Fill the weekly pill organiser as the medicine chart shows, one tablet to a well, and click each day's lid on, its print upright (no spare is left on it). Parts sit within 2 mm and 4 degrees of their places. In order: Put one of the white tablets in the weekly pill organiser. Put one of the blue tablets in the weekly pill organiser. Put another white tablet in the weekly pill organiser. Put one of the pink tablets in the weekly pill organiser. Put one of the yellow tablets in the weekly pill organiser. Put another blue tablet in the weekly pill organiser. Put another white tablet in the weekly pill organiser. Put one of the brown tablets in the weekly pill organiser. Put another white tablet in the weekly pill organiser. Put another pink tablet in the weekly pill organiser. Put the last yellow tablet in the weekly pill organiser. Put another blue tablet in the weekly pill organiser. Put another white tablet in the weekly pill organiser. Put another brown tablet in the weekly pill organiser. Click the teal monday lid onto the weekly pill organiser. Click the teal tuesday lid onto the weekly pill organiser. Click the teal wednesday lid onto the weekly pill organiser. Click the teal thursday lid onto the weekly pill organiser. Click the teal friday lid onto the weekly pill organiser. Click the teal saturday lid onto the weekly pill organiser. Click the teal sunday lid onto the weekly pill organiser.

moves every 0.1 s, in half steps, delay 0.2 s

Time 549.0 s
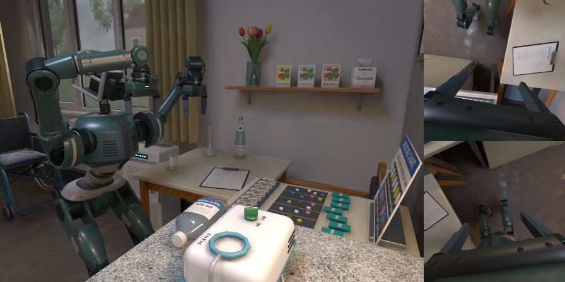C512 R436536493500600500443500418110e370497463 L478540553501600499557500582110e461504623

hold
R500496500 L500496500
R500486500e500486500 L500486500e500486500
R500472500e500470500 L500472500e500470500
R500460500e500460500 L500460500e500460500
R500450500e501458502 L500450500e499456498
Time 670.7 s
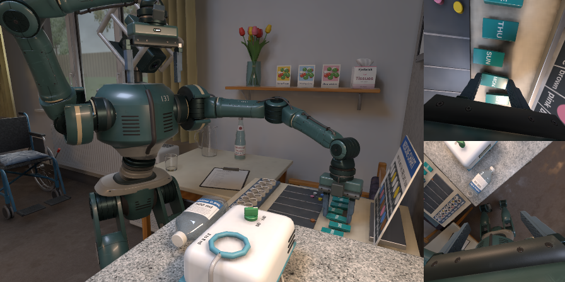C512 R463502423500600500417500444110e390463419 L592602440500600499580499440055e557528505

L487450525500498500500
L474462546
L461480568501496502500
L452492583501496502500e506486602
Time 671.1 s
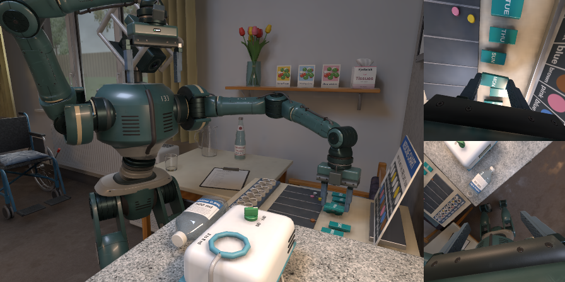C512 R463502422500600500417500444110e390463419 L590593444501600499580499441055e558524509

L447498590500496500500e499492607
L447500590500496500500e492500605
L447500591501494502500
L447500591501494502500
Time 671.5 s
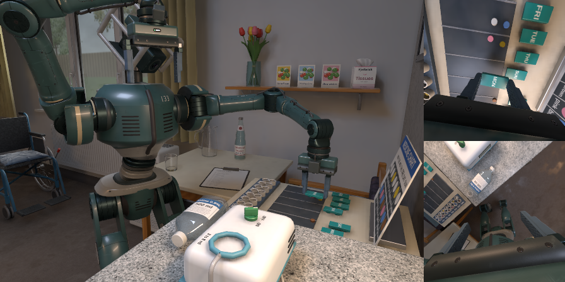C512 R463502423500600501417500444110e390463419 L580591461501600498582498443055e559521530

L447500592501496502500
L447500591501496502500
L449500591501496502500
L448500589500496500500
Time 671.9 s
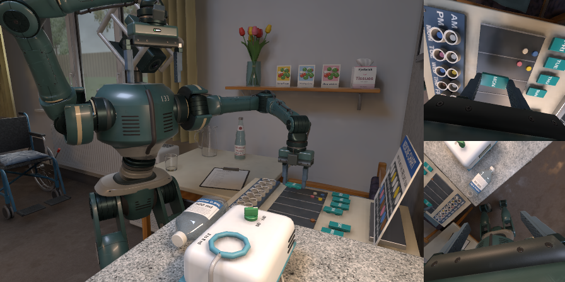C512 R463502423500600500417500444110e390463419 L567591484501600498584498446055e553527558

L449504586500496500500
L452510581501496502500e437538576
L465514562503496501500
L479512537
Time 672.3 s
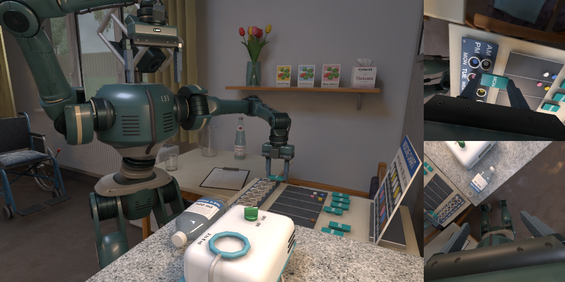C512 R463502423500600500417500444110e390463419 L556592502501600498586498449055e540534577

L491508519
L496502506
hold
hold
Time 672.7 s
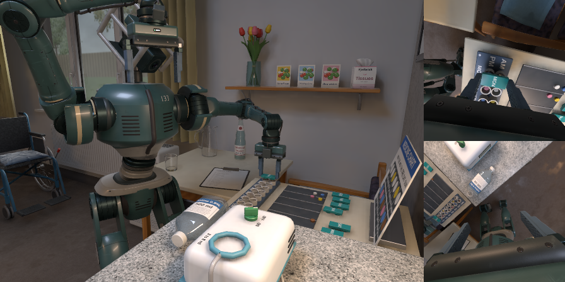C512 R463502423500600500417500444110e390463419 L553594507501600498586498450055e535536581

hold
L500506500
L502512499
L502512499
L500512500
L501516502
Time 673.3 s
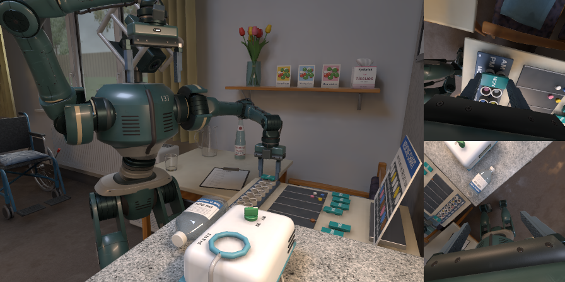C512 R463502423500600500417500444110e390463419 L554596507501600498586499450055e536536581

L499522503
L499526503
L499528503
L498526501
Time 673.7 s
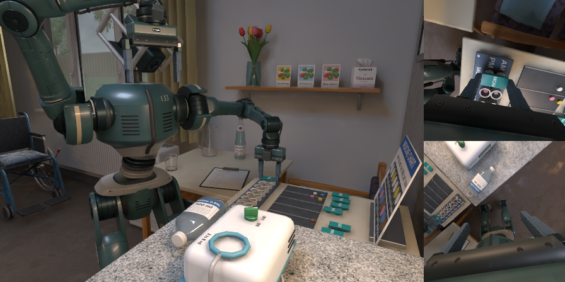C512 R463502423500600500418501443110e390463419 L554597507502600498586498450055e536536581

hold
hold
hold
L498508501
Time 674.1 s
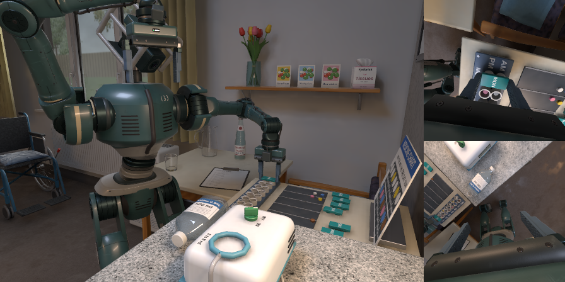C512 R463502423500600500417501444110e390463419 L554597507502600498586498450055e536536581

L498498501
L498494501
hold
hold
hold
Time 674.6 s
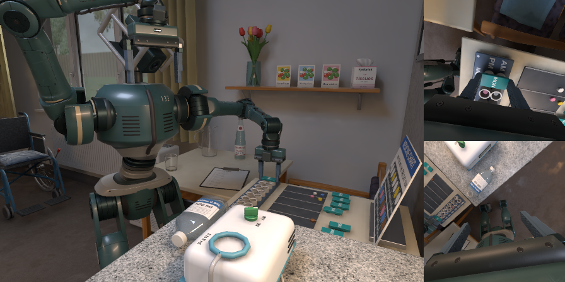C512 R463502423500600500417500444110e390463419 L554597507501600498586498450055e536536581

L498494501501500502511
hold
hold
hold
L502500499
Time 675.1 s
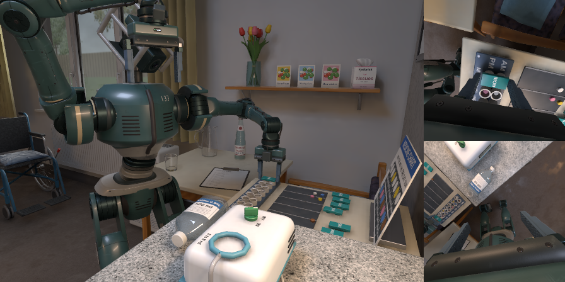C512 R463502423500600500418500443110e390463419 L554597507501600498586498450065e536536581

L504488498
L507476495
L524476484
L546482470
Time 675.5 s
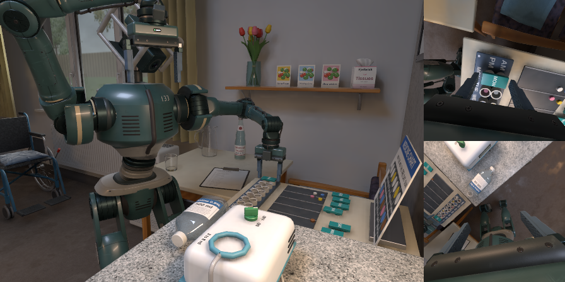C512 R463502423500600500417500443110e390463419 L554596507501600499586499450066e536536581

L568492456
L580500447
L585502445
L587502444
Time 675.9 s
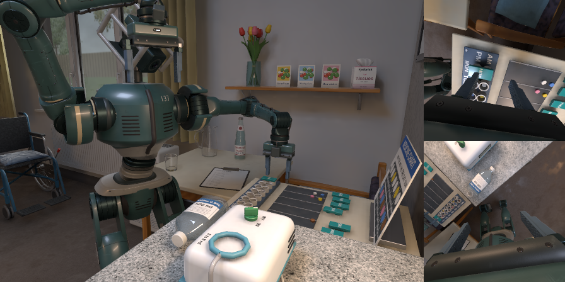C512 R463502423500600500417500444110e390463419 L563592501501600499586499450066e542533575

L589500443
L589500443e535474418
L587502444e533476413
L587502444499502498500e527480409
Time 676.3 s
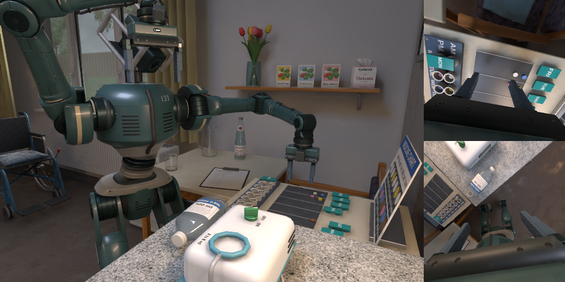C512 R463502423500600500417500443110e390463419 L581592489500600499586499450066e552527559

L584512447e523492404
L579520452e517502402
L558526463
L538526477
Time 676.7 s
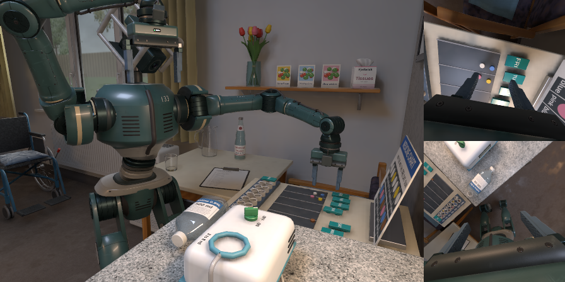C512 R463502423500600500417500444110e390463419 L602593475500600499586500449066e559523533

L520516490
L506506498
hold
hold
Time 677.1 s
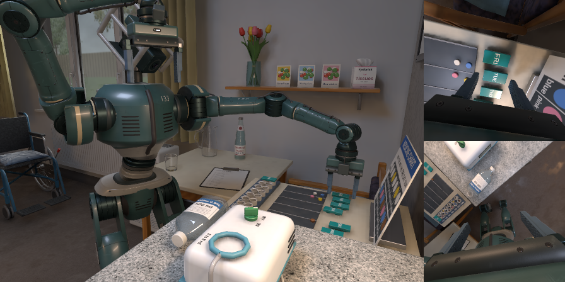C512 R463502423500600500417500443110e390463419 L609597471500600499586499449066e560526526

hold
L502516499
L502528499
L500526500
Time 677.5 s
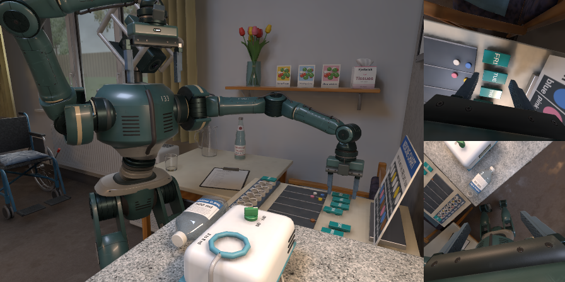C512 R463502423500600500417500444110e390463419 L609597471500600498586499449066e560526526

L500514500
hold
hold
L500500500500500500478
